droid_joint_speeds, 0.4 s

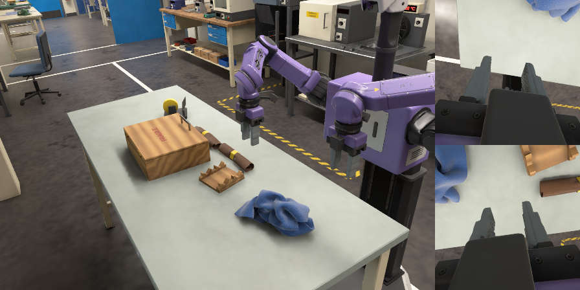R joints 138 35 58 97 -21 -104 82, 487 -156 1081, 0 0 -100, -1 -100 0, 42. L joints 162 37 43 118 -13 -92 79, 388 156 1082, 0 0 -100, 0 -100 0, 46. Torso joints 704. Base. Camera 1082 709 1644, -41 -77 -48, -86 51 -8

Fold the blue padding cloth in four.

[-0.06, -0.05, 0.01, -0.05, -0.03, 0.04, -0.02, 0.55, -0.11, 0.11, 0.17, 0.08, -0.20, -0.03, -0.05, 0.54, 0.000, 0.000, 0.000, 0.000]
